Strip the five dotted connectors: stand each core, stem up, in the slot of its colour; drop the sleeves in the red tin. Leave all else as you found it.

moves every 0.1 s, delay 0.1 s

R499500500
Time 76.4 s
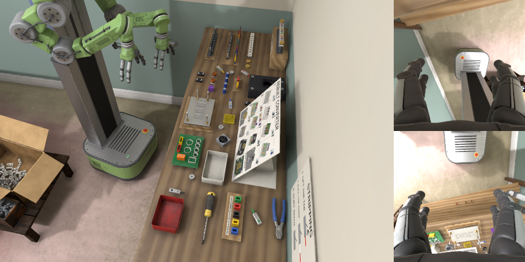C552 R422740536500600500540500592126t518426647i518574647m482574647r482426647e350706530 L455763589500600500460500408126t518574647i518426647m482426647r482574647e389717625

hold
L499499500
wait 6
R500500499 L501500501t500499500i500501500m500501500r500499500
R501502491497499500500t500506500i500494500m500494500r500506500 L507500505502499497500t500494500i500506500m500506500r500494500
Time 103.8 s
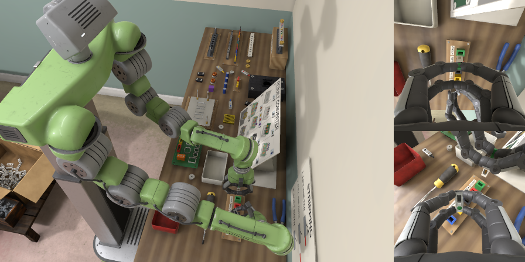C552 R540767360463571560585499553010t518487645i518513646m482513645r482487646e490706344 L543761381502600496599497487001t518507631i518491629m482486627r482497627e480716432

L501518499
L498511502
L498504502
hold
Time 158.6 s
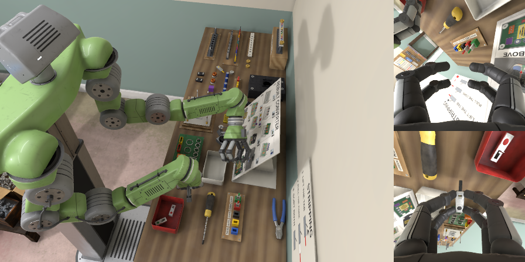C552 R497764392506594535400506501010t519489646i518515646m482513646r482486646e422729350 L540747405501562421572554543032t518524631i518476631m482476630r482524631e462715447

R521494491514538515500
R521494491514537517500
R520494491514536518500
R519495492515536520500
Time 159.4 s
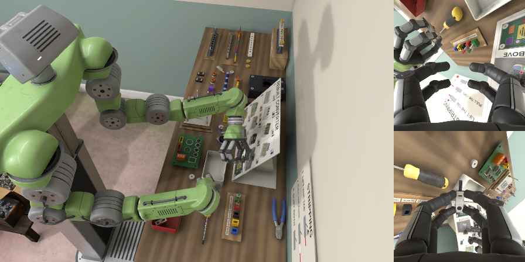C552 R515759386511577562464445575010t519489646i518515646m482513646r482486646e432722346 L540747405501562421572554543032t518524631i518476631m482476630r482524631e462715447

R519495492516531527500
R519495492516529528500
R519495492517527528500
R519494492517526529500
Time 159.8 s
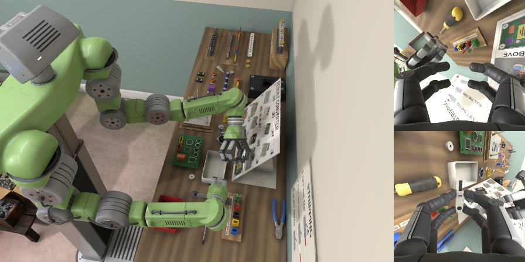C552 R524757383513566574523426562010t519489646i518515646m482513646r482486646e438718343 L540747405501562421572554543032t518524631i518476631m482476630r482524631e462715447

R518495492517525531500e519496491 L499499499
R518495492517524532500 L501497495502499500500
R519495492517522533500 L504494488506498499500
R519494492517521534500 L510490477512497499500
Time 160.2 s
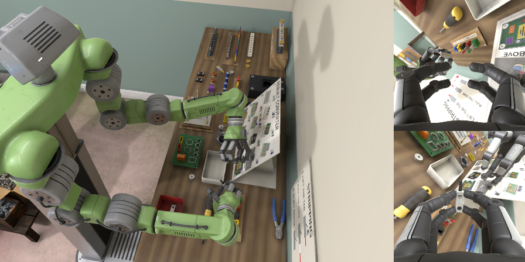C552 R532755380515553584573437527010t519489646i518515646m482513646r482486646e447716339 L540747404501562422572554544032t518524631i518476631m482476630r482524631e462715446

R518496492517519534500 L515488466518496499500
R516505493516516531500 L519484458521495497500
R514514494513513526500 L519487455521494497500
R507519497507508515500 L513505461516495497500
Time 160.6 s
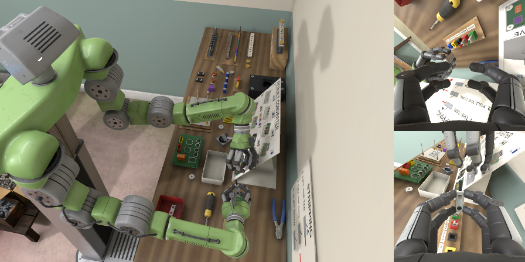C552 R541754377516539591597479492010t519489646i518515646m482513646r482486646e457712335 L547742391506578438570540559032t518524631i518476631m482476630r482524631e467710438

R501516499502503505500 L505524471510496498500
R498510501 L499527483505498498500
L497520492502499499500
L497511498
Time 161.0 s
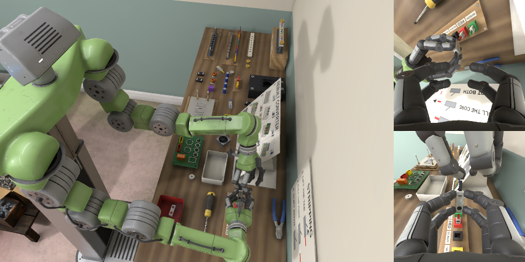C552 R543760376517535592599494484010t519489646i518515646m482513646r482486646e460714334 L551749378511588453568528568032t518524631i518476631m482476630r482524631e471710428

hold
L499500500500500499500
hold
hold
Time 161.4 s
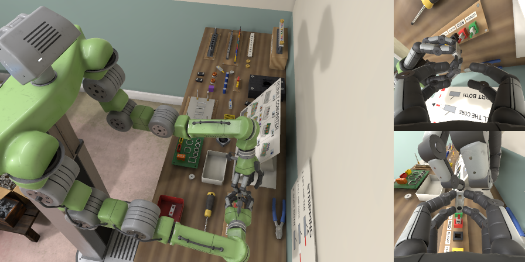C552 R543761377517535592599493484010t519489646i518515646m482513646r482486646e460714334 L550752378512588454568527568032t518524631i518476631m482476630r482524631e470712428

hold
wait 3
R499499501 L499500501
L499500502
Rm500465479r500533481
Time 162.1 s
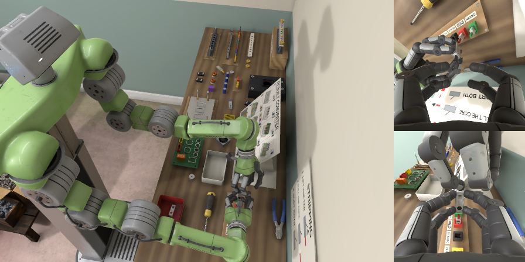C552 R543760377517535592599493484010t519489646i518515646m482513646r482486646e460714334 L550752378512588454568527568032t518524631i518476631m482476630r482524631e470712428

hold
hold
L498505499
L498511499500499500500
L499511502
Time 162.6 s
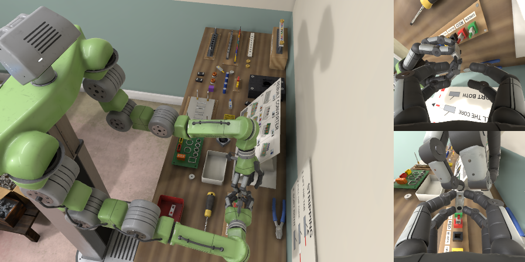C552 R543760377517535592599493484010t519489646i518515646m482513646r482486646e460714334 L550753378512588454568527568032t518524631i518476631m482476630r482524631e470712428

L500506504
L500505505
L499506503
L499509501
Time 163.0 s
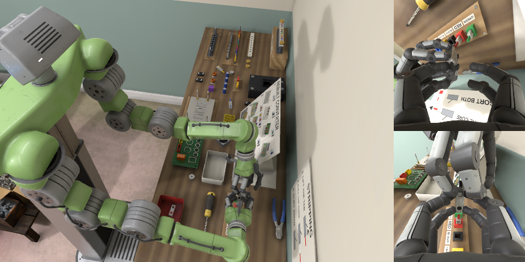C552 R543761377517535592599494485010t519489646i518515646m482513646r482486646e460714334 L551756379512588454567527569033t518524631i518476631m482475630r482524631e469714429

L498511498500500499500
R499496500 L498510497495498495500i500501499m500502501
L497507497491496491500m500502502
L497506498489495490500i500500501
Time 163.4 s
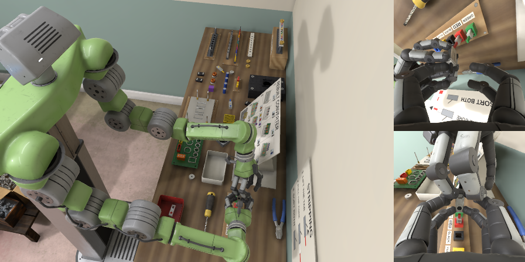C552 R543762377516535592599495484010t519489646i518515646m482513646r482486646e460715334 L551758378516586451568527568032t518524631i518476629m482475629r482524631e467717430

L497505497489497491500
L498507496492500494500i500498504m500501502
L499509494495503496500i500497506
L499510493496504499500
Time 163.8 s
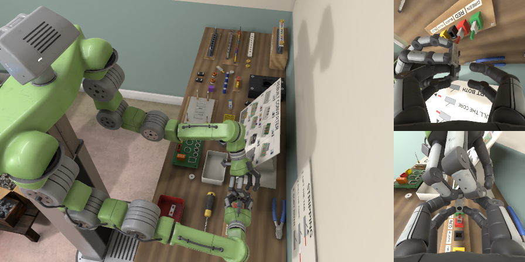C552 R542761377517535592599494484010t518489646i518515646m482513646r482486646e460715334 L550757377527575440569529567030t518524631i518479626m482477630r482524631e460724433

L499510494497503500500i500495508
L498510498497496498500i500494509m500499501
L497508502496487495500
L496506504496481495500i500496505m500499502
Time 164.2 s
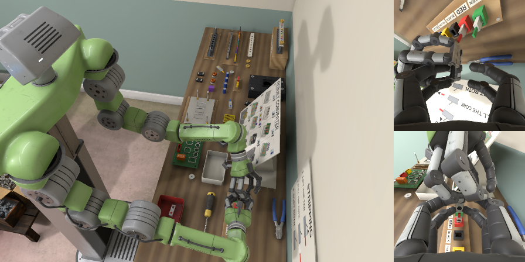C552 R543762376517535592599495484010t518489645i518515646m482513646r482486646e460715334 L551758375527571435571531564032t518524631i518476631m482477630r482524631e459725434

L496504503497482496500i500497503
L498499501504497501500i500498501
L502493499511515507500i500500499m500503501
L505490497517527510500i500501497
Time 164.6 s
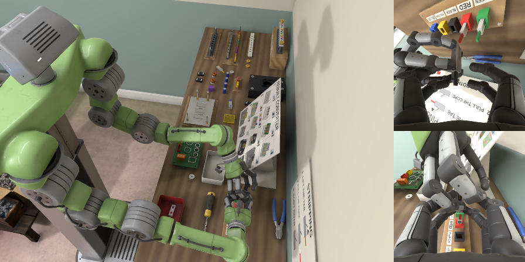C552 R542761377516535592599495485010t519489646i518515646m482513646r482486646e460715334 L550758377541568439560530574036t518524631i518473635m482474631r482524631e451729434

L504489496521533510500t500497500i500494498m500500501r500497500
L501489495523534508500t500492500i500499497m500499500r500495500
L497490496522534504500t500491500i500505498m500498500
L489493499517536496500t500498500i500508498r500495500
